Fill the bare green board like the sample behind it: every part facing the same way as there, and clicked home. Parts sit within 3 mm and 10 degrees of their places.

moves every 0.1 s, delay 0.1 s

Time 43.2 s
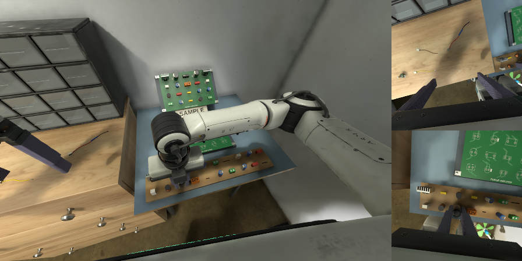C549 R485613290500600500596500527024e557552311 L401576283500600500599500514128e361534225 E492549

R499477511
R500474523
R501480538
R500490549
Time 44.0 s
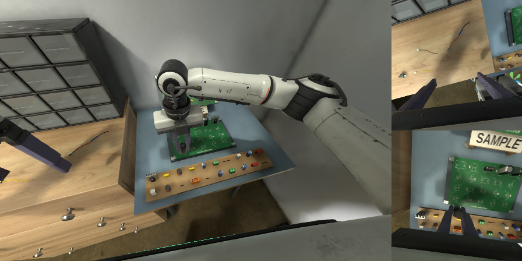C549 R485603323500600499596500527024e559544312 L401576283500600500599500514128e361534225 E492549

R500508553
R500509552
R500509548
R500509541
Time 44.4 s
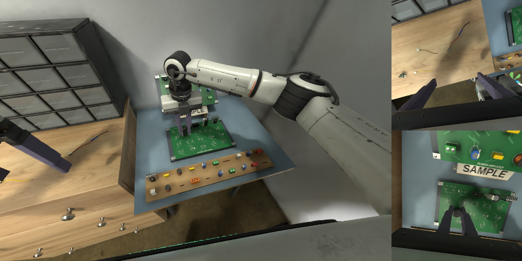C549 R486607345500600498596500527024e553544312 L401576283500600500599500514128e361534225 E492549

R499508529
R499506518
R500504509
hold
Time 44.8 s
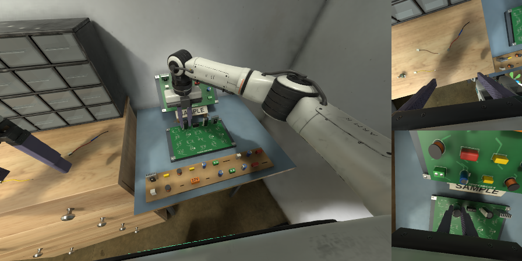C549 R486609354500600500596500527024e548544312 L401576283500600500599500514128e361534225 E492549

hold
hold
R499501500
R499503500
R500505500
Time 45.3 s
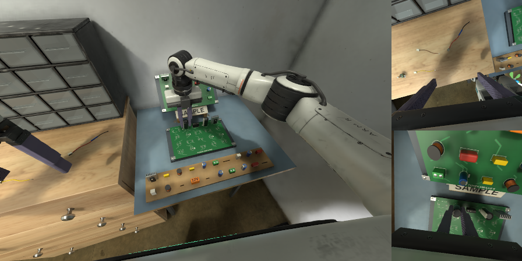C549 R485610354500600500596500527024e547544312 L401576283500600500599500514128e361534225 E492549

R500506500
hold
hold
R500507499
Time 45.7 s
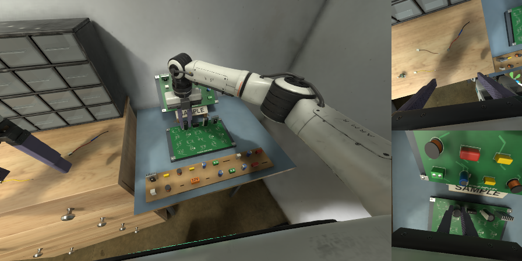C549 R486611354500600500596500527024e547545311 L401576283500600500599500514128e361534225 E492549

R500512499
R500513499
R500511499
R500505499
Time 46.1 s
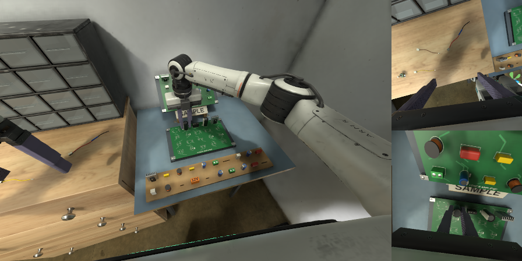C549 R485612354500600500596500527024e547545312 L401576283500600500599500514128e361535226 E492549

R500499499
R500497499
hold
hold
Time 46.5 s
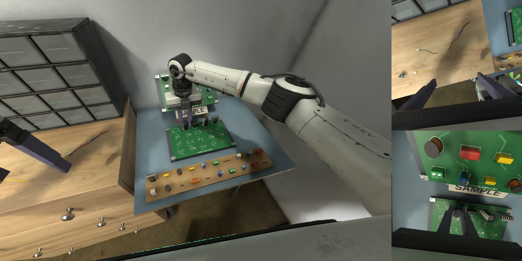C549 R486611354500600500596500527024e548545311 L401576283500600500599500514128e361534225 E492549

hold
R500497499500500500511
hold
hold
hold
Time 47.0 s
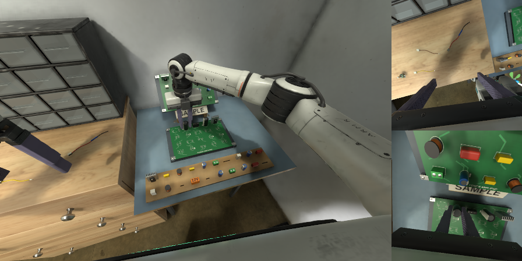C549 R485611354500600500596500527035e548544312 L401576283500600500599500514128e361534225 E492549

R500499500
R500494501
R500486500
R499476497
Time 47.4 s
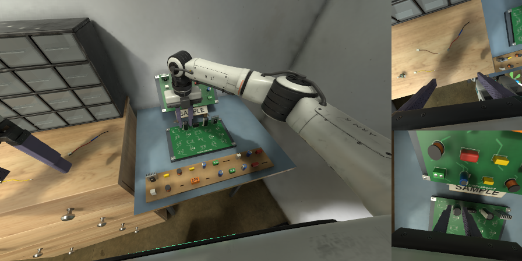C549 R485608354500600500596500527035e548543312 L401576283500600500599500514128e361534225 E492549

R497469492500500500509
R490473478
R484481463
R481490456
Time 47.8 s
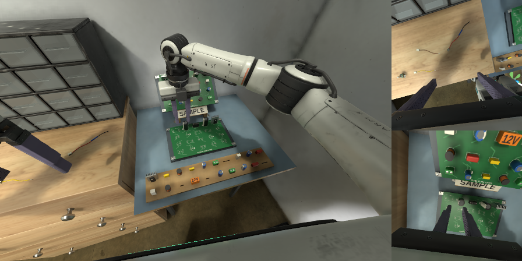C549 R481596344500600501596500527035e549538312 L401576283500600500599500514128e361534225 E492549

R480497454
R479502454
R480504454
R480505454
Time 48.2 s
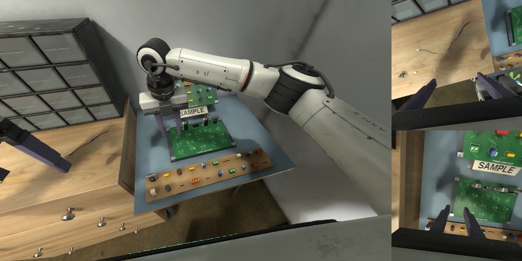C549 R473596324500600501596500527044e546539312 L401576283500600500599500514128e361534225 E492549

R480507454
R481510455
R481512456
R483512461
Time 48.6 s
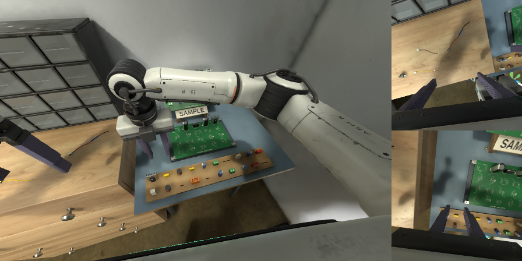C549 R464600304500600501596500527044e538542310 L401576283500600500599500514128e361534225 E492549

R486512468
R491511479
R495509489
R498505496
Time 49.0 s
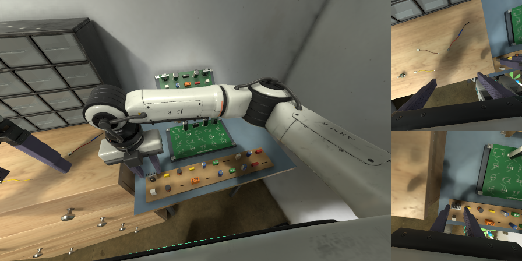C549 R460605295500600500596500527044e533545308 L401576283500600500599500514128e361534225 E492549

R499502499
hold
hold
R501509500
R501517500
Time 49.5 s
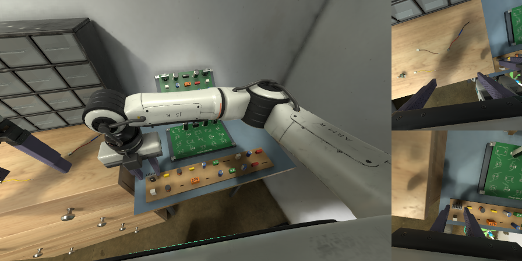C549 R459606294500600500596500527044e533546308 L401576283500600500599500514128e361534225 E492549

R500519500
R500516501500500500460
R500511500500500500460
R500504500500500500460
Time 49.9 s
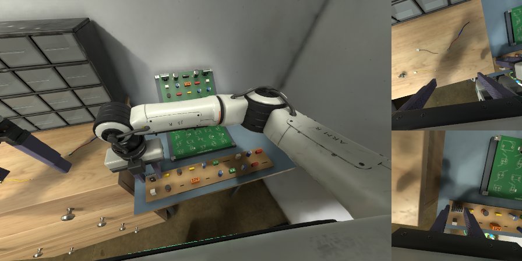C549 R460614294500600500596500527044e534549308 L401576283500600500599500514128e361534225 E492549

hold
R500500500
hold
hold
R500500500500500500463
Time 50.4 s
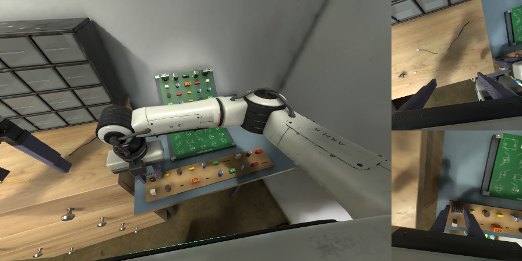C549 R460614294500600500596500527034e533549308 L401576283500600500599500514128e361534225 E492549

hold
hold
R500492500
R501484503
R505483518
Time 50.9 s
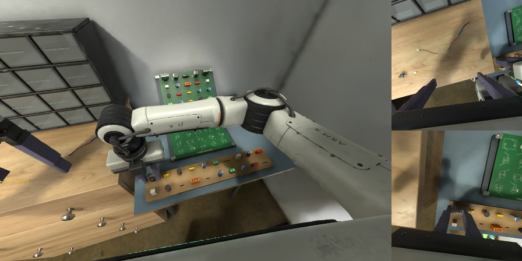C549 R460612294500600500596500527033e534547308 L401576283500600500599500514128e361534225 E492549

R509487534
R512491546
R513494551
R513496553
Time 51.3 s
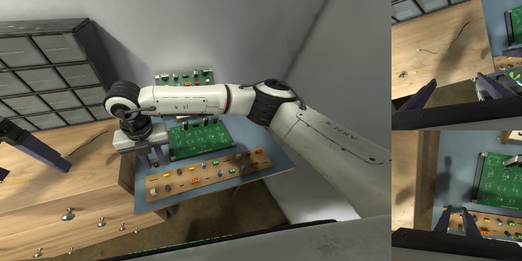C549 R464607310500600499596500527033e539544310 L401576283500600500599500514128e361534225 E492549

R513498554
R514499554
R514501554
R513503549
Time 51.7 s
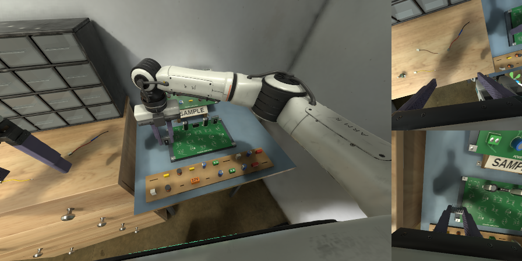C549 R470606334500600499596500527033e541542310 L401576283500600500599500514128e361534225 E492549

R511505542
R507507529
R503508517
R501506507
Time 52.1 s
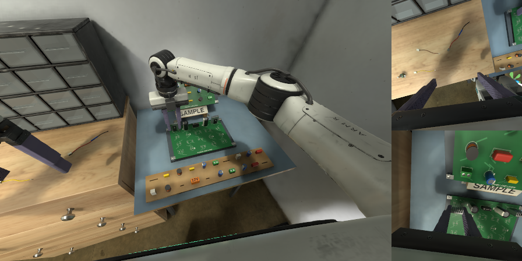C549 R474608349500600499596500527033e537542310 L401576283500600500599500514128e361534225 E492549

hold
hold
hold
R500502500
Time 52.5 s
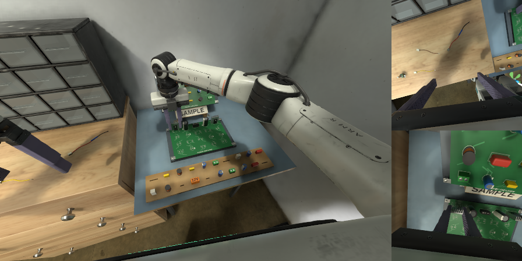C549 R474609350500600500596500527033e537542310 L401576283500600500599500514128e361534225 E492549

R499503500
R499505500
R500505499
R500504499
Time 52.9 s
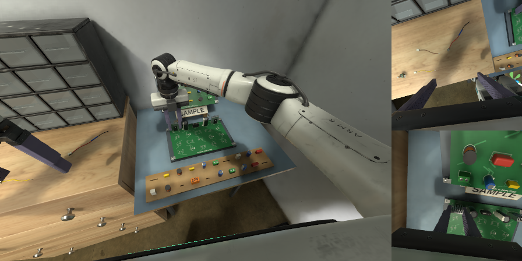C549 R474611350500600500596500527033e537543309 L401576283500600500599500514128e361534225 E492549

R500501500
hold
hold
R500507500
R500512500
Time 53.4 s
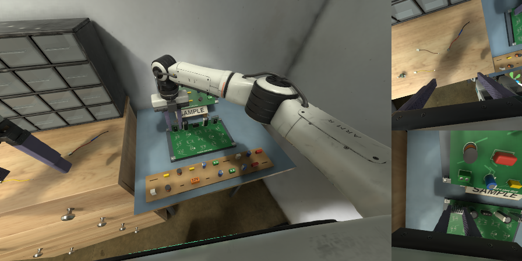C549 R474611351500600500596500527033e537543310 L401576283500600500599500514128e361534225 E492549

R500513500
R500511500
R500505499
R500499499
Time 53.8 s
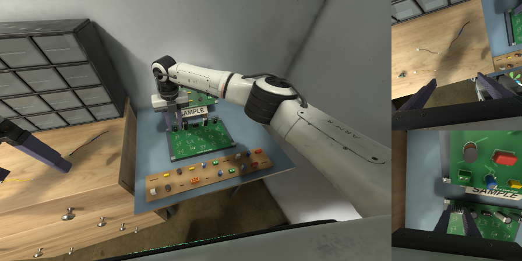C549 R474612351500600500596500527033e537543310 L401577283500600500599500514128e361535225 E492549

R500498499
R500497499
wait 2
R500497500500500500510
R500497500500500500508
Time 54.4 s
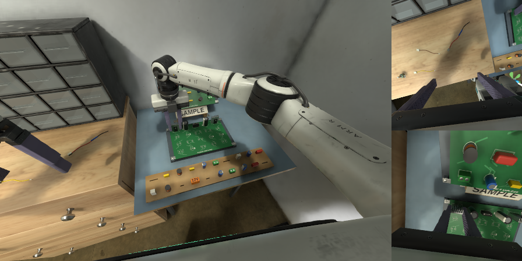C549 R474611350500600500596500527033e537543309 L401576283500600500599500514128e361534225 E492549

hold
R500499499
R500498500
R500491500
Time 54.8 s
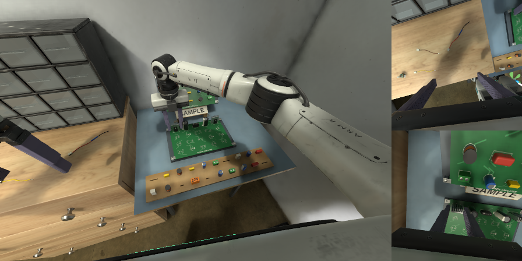C549 R474611350500600500596500527041e537543310 L401576283500600500599500514128e361534225 E492549

R501481498
R504473495
R511475486500500500485
R521484472
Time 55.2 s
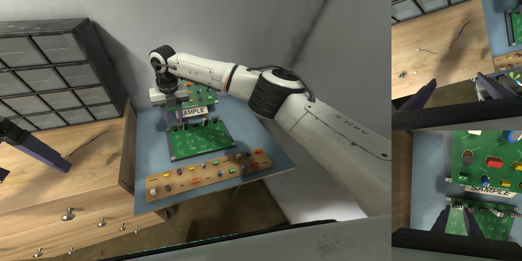C549 R475602349500600501596500527031e542538311 L401576283500600500599500514128e361534225 E492549

R527494462
R529501459
R529505459e537510500
R529508460e536513497
